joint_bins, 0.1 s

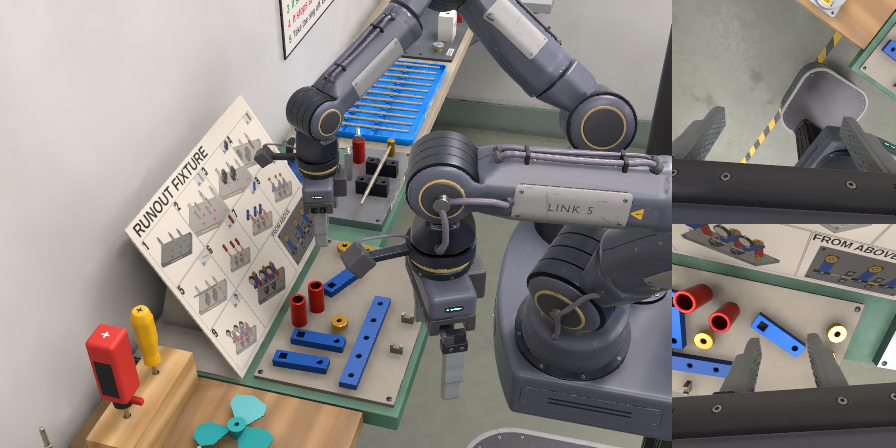R joints -9 51 27 88 -44 64 40, 479 -4 918, 0 -1 -100, 26 -97 1, 44. L joints -23 -31 -33 110 -36 93 16, 210 415 1110, 0 0 -100, 42 -91 0, 110. Torso joints 516. Base. Camera 102 1078 1775, 25 -76 -59, -96 -28 -4

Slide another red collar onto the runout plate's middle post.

120 136 130 120 127 133 132 101 128 128 128 127 128 129 128 255 127 128 128 128
